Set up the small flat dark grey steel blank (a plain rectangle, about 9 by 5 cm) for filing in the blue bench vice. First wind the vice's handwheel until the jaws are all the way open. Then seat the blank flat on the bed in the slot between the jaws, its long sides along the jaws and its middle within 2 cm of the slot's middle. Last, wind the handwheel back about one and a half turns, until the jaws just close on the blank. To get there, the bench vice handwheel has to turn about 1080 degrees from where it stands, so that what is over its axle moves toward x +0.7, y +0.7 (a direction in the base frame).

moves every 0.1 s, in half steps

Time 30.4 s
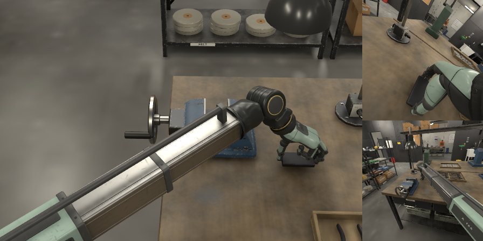C543 R579732457500600500600500497079t515500625i523594626m506594625r490543556e531684440

R501458498
R500470500
hold
Rt500530499r500501499
hold
hold
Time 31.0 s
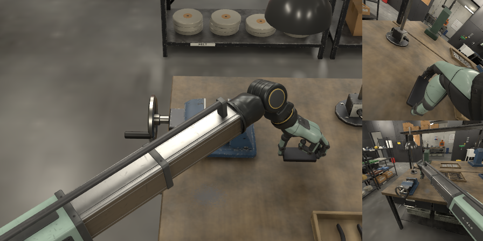C543 R579728457500600500600500497079t515500625i523594626m506594625r490543555e531680440

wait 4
R498496499
hold
hold
R498486499500498500500
R497474501500496500500
R493458503500490500500
R488446504500486500500
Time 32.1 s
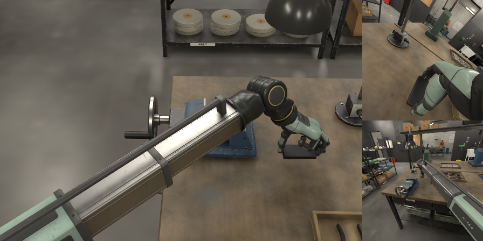C543 R578724458500600500600500500079t515500625i523594626m506594625r490543555e530678439

R481440507500478500500
R473440508500472500500
R468440512500464500500
R461444515500458500500
R459448518500454500500
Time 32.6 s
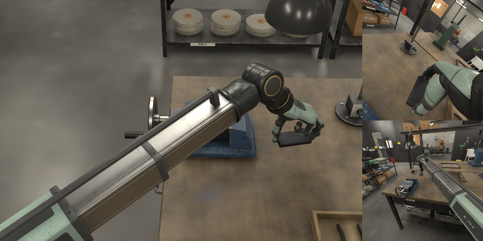C543 R572713460500600500598500521079t515500625i523594626m506594625r490544555e527669436

R455450520500450500500
R452456521500450500500
R448460523502448501500
R446464524502448501500
R444468525502448501500
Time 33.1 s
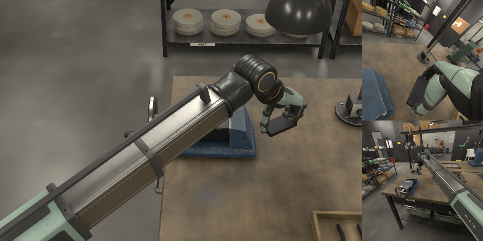C543 R562706464500600500585501553079t515500625i523594626m506594625r490543555e522662432

R444470525500448500500
R443474527500450500500
R443478527500450500500
R442482529502450501500
R442484529502448501500
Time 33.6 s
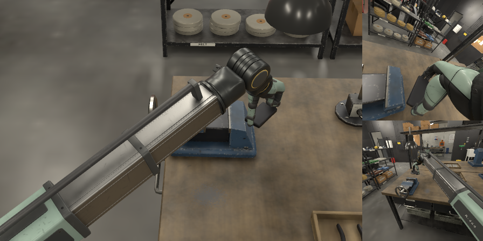C543 R551702469500600500562500578079t515500625i523594626m506594625r490543555e518658431

R442486529502448501500
R442488529500448500500
R442490529500450500500
R439494529500450500500
R439498529502452501500
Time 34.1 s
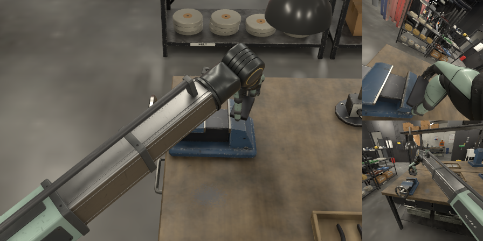C543 R539701475500600499532500595079t515500625i523594626m506594625r490543555e515657433

R439504529502456501500
R442508529499460502500
R445514528499468502500
R447520525499474502500
R458524520502482501500
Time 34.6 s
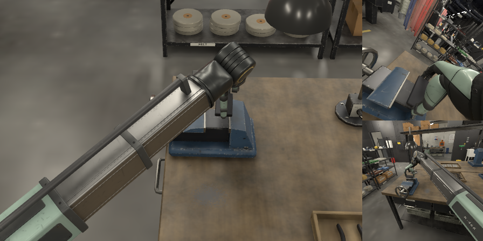C543 R528703480500600499508501600079t515500625i523594626m506594625r490544555e512659437

R469524513502488501500
R484516506
R492508502500496500500
R497500501
hold
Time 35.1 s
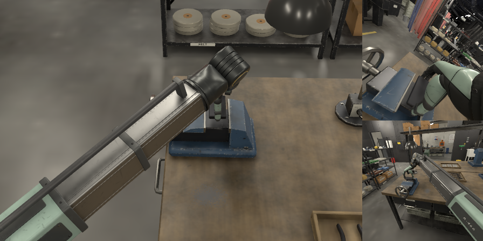C543 R525707481500600500504500600079t515500625i523594626m506594625r490544555e509662438

hold
R503504499
R504514498
R507526497
R506532499
R504532498
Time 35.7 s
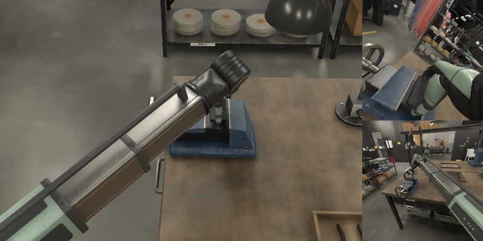C543 R526710481500600500503500600079t515500625i523594626m506594625r490544555e510665438

R501528498
R501522498
R501516498
R500510500
R500506500t500522500i500490501m500487500
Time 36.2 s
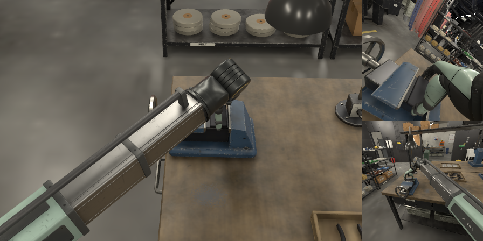C543 R526715481500600500504500600079t515500625i523594626m506594625r490543555e510670438

R500502500t500508500i500497500m500496500
Rt500499500i500501500m500501500
hold
Ri500501500m500501500
Rt500500501i500501500m500501500
Rt500498500i500502500m500503500
Rt500493499i500504500m500508500r500499503
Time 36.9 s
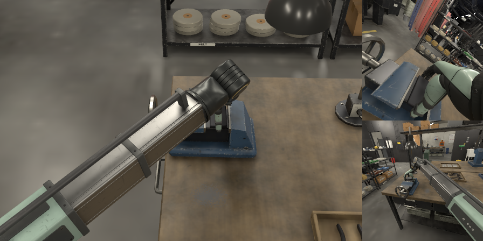C543 R526715481500600500504500600086t515497625i524598626m507598625r490543555e510670438

Rt501492498i500506499m500508500r500497506
Ri500506499r500498507
Rr500498506
Rr500499505
hold
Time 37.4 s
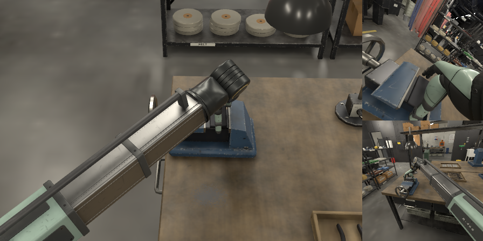C543 R526715481500600500504500600096t515489623i524605625m507605625r490540565e510670438

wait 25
R500498500
R500488500
R498476499
R495456497
R489438495
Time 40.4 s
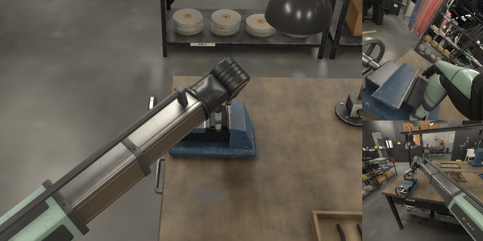C543 R526713481500600500504500600096t515489623i524605625m507605625r490540566e510668438

R472420491
R451410484
R423410475497500501500
R397416467494502501500
R376432462490502501500
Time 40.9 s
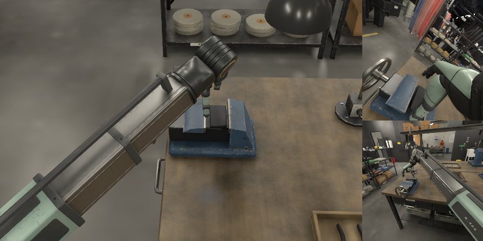C543 R515697477500600499504501600096t515489623i524605625m507605625r490540566e500654435

R364448459488502499500
R357468459484502499500
R354484459481502499500
R353498461481502499500
R353510464481504499500
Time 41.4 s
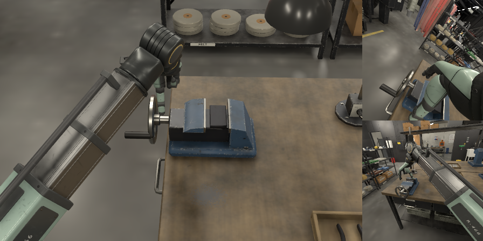C543 R488690469501599489505511599096t515489623i524605625m507605625r490540566e475647430

R354524466481504499500
R356538470481504499500
R361556474481502499500
R369572477480502501500
R384592482483502500500
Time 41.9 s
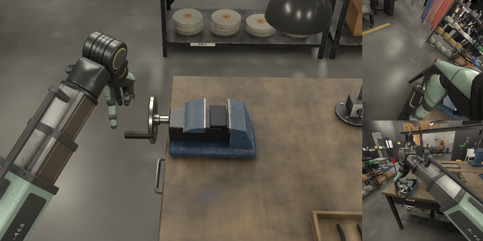C543 R460698462502597476508524597096t515489623i524605625m507605625r490540566e449653428

R402610487483502500500
R432624493486502500500
R458632498487502501500
R486622500
R504606501494500501500
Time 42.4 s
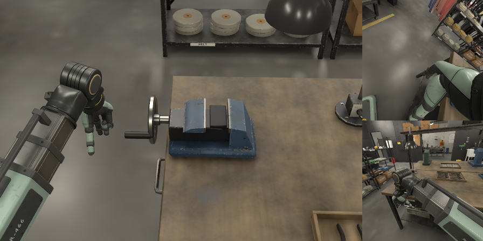C543 R446721460502594466510533594096t515489623i524605625m507605625r490540566e437672429

R514578500
R516554501
R512530501
hold
hold
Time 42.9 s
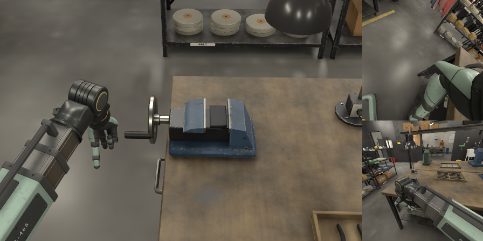C543 R448732460502594465509535593096t515489623i524605625m507605625r490540566e438681430

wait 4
R503500499
hold
hold
R503498499t505502501i500503499m500501500
Rt532522502i501513494m500509499r500499507
Rt555552490i502527484m499522495r499508533
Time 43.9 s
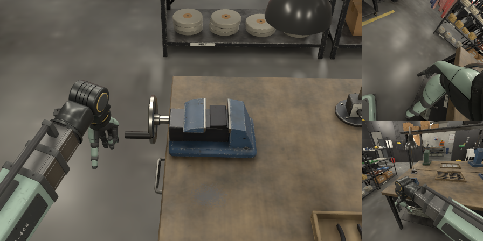C543 R449733460502594465509534593096t535499625i524611622m507610625r490539570e439681430

Rt553579470i503533477m498536485r495549553
Rt519589454i502525481m498533483r493593533
Rt487569459i501514487m499524484r494593502
Rt476539477m499512490r496557481
Rt488512494i500501499r500516488
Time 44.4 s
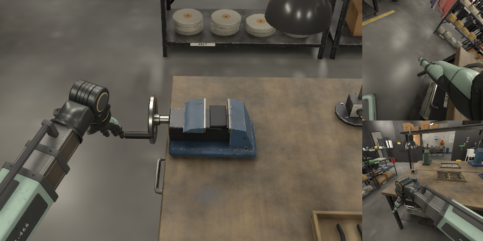C543 R449733460502594465509535593028t560601575i526639602m504651604r483639604e439681430

Rt496502499i499484509m500492506r500500499
Rt502497502i498461511m500467516r502481510
Rt502496503i497449504m501446511r503458510
Rt505495504i498461495m500449501r503449501
Rm500468494r502460492
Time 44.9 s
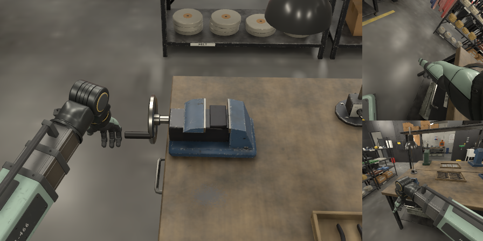C543 R449733460502594465509535593000t562597579i523585609m505594616r486590611e439681430

Ri500493496r501480492
Rt501499500i500497497m500493497
hold
R507500500i499489494m500487493r501490495
R516500498i500494495m500493495r500494495
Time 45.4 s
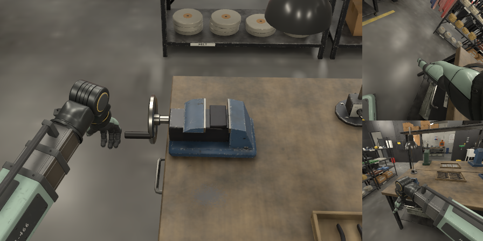C543 R449733460502594465509535593000t564596579i523575603m505579609r487573603e439681430

R527500499i500495496m500494496r500494496
R540498498t498501500i500496498m500496498r500496498
R547498498t496502500i500496498m500495497r500496498
R547498498t495502499i500496497m500495497r500496497
R546500497i500496498m500496497r500496497
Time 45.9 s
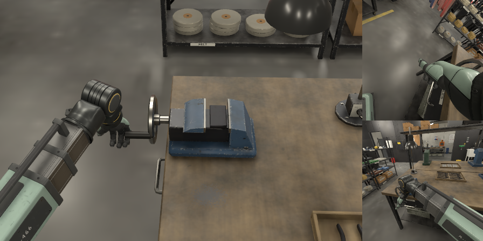C543 R456733460502594465509534593000t560598579i523570598m505572604r487567598e444681430

R543500497t496501499i500496497m500496497r500496497
R543500497t496502499m500496497
R538498497t496502499i500497497m500496497r500497497
R530498498i500497497m500496497r501497497
R518498498i500497497m500497497
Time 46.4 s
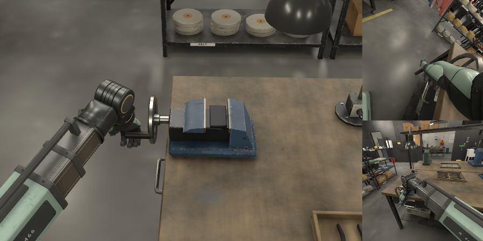C543 R463733460502594465509534593000t555600578i523564594m505565599r488562594e451680430

Rt499500500r500498499
Ri500498499m500498498r500499499
Rt499500500i500498498m500497497r500498498
Ri500498497r500497497
Ri500498497m500497497
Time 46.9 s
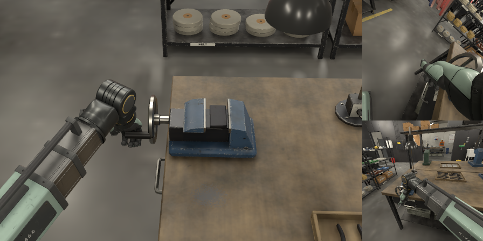C543 R464733460502594465509535593000t554600578i523561590m505562595r488559591e452680430

hold
Ri500499499r500499499
Ri500499499m500499498r500499499
Ri500499499m500499498r500499499
Ri500499499m500499498r500499499
Ri500499499m500499498r500499499
Ri500499499m500499498r500499499
Ri500499498r500499499
Rm500499498r500499499
Ri500499498r500499499
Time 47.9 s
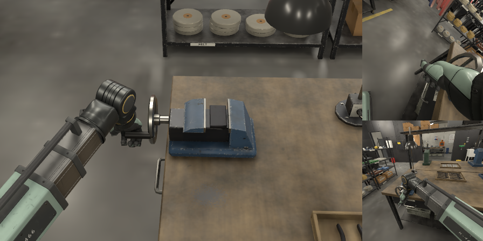C543 R464733460502594465509535593000t554600578i523558586m505558589r488555588e452680430

Rm500499498r500499499
Ri500499498r500499499
Rm500499498r500499499
Rr500499499
Ri500499498r500499499
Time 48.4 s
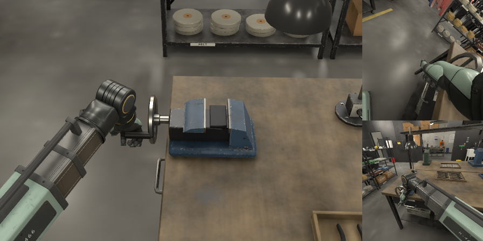C543 R464733460502594465509534593000t554600578i523557584m505557587r488554586e452680430

Rm500499498r500499499
Rr500499499
Ri500499499r500499499
Ri500499499m500499498r500499499
Rr500499499
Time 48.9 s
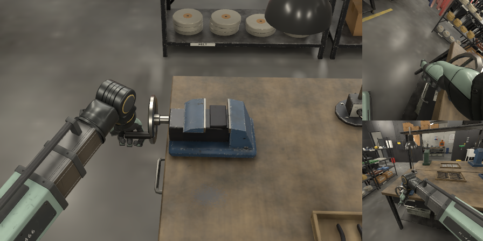C543 R464733460502594465509535593000t554600578i522556581m505556584r488552585e452680430

Ri500499498r500499499
Rm500499498r500499499
Rr500499499
Ri500499498r500499499
Rm500499498r500499499
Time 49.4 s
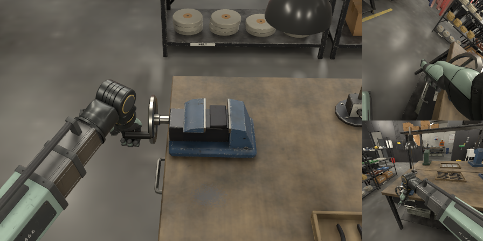C543 R464733460502594465509535593000t554600578i523554579m505555582r488551584e452680430

Rr500499499
Ri500499498r500499499
Rm500499498r500499499
Rt501500500r500499498
R502496497i500499498m500499498r500499497
Rr500499498
Rt499500500
Rt499500500i500500499m500500499r500500498
Ri500500499m500500498r500499498
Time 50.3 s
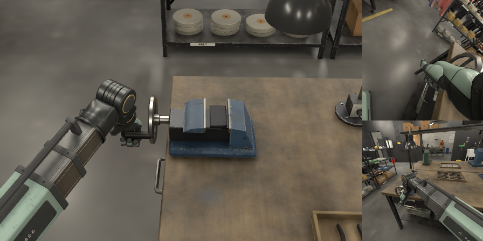C543 R464732459502594465509535593000t554600578i523553575m505553578r488550579e452680430

Ri500500498r500499498
Rm500499498r500499498
Ri500499498m500499498r500499497
Ri500500498m500499498
Ri500499497m500499497r500499497
R501500498
R501506498i500500497m500499497r500499497
R502518501i500500497m500500497r500499497
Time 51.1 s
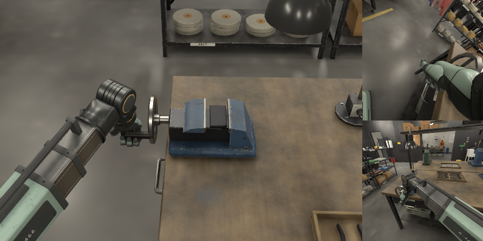C543 R464733460502594465509535593000t554600578i523551570m505550574r488549575e452680430

R502532501m500500497
R502546508i500500497m500500497r500499497
R503556521m500500497
R503560536i500500497m500500497r500499497
R504558551m500500497r500500497
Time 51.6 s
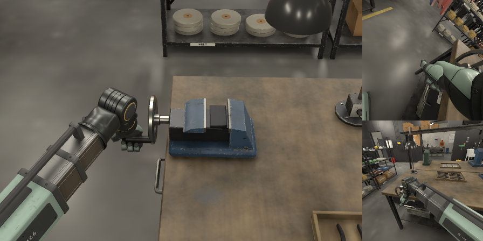C543 R464741462502594465509535593000t554600578i523551566m505548570r488548571e452687432

R505548564i500500498m500500497r500500497
R506534577i500500498m500501496r500500497
R507514587i500500498m500501496
R508496592i500500498r500500497
R508472595i500500497
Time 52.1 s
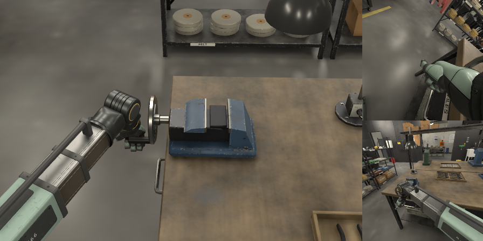C543 R464750473501594465509535593000t554600578i523551564m505547573r488547573e453695443

R508450592
R507428582
R506410567i500500497
R505400547
R504410527
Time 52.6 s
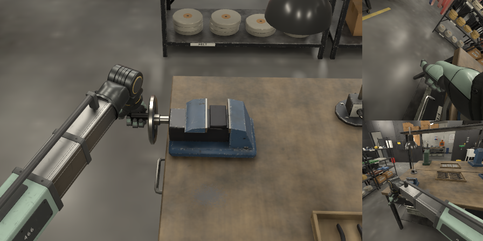C543 R465741489501593464508536593000t554600578i522549561m505548568r488548570e455686459

R503440514i501501497m500500497r500499497
R502454504m500501497
R503468499i500501497
Ri500501497m500500497r500500497
hold
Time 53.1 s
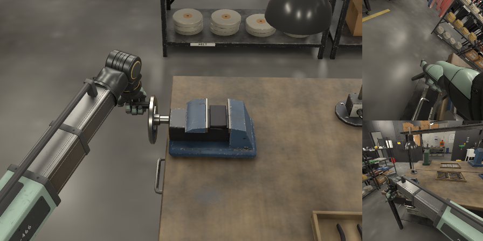C543 R465733491502593464508536593000t554600578i523548560m505547567r488548568e455680461

Ri500501497
R502492494m500501497
Rm500501497
Ri501501497
R502492494503502499500m500501497
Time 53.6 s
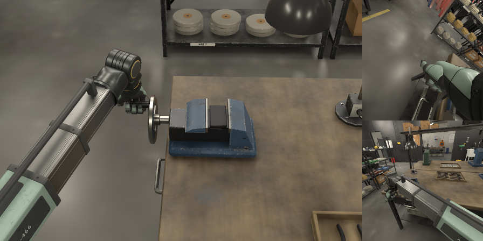C543 R465733491502593464509536593000t554600578i522548558m505546565r488547568e455680461

R503488495
R502482497i500501497m500501497
R503470495r500500497
R503456492m500501497
R503442481
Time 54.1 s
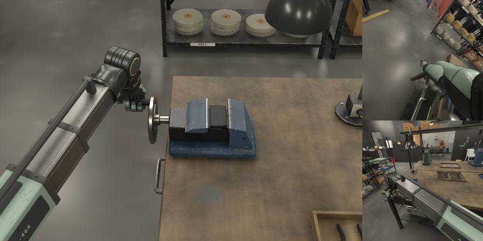C543 R465730491502593465509535593000t554600578i523547557m505545564r488546567e455677460

R502434468m500501497r500500497
R500432450
R500438432r500500497
R499450420
R500466411m500501497
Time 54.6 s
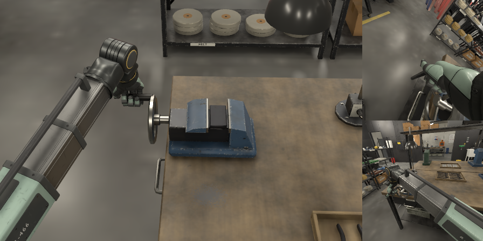C543 R465719482503594465509535593000t554600578i523547556m505545563r488545566e454668452

R499488408r500501497
R498506407
R500526411m500501497
R500542418m500501497
R500560432r500500497
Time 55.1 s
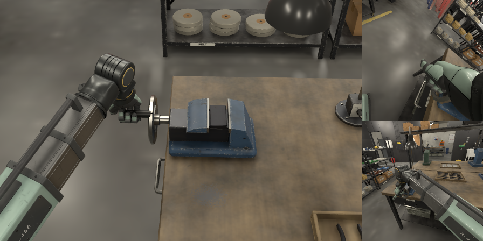C543 R464721466502594465509535593000t554600578i523547556m505544563r488545566e452671437

R501572445
R502580465
R502586482m500501497
R504586505r500500498
R504584527m500501497r500500498
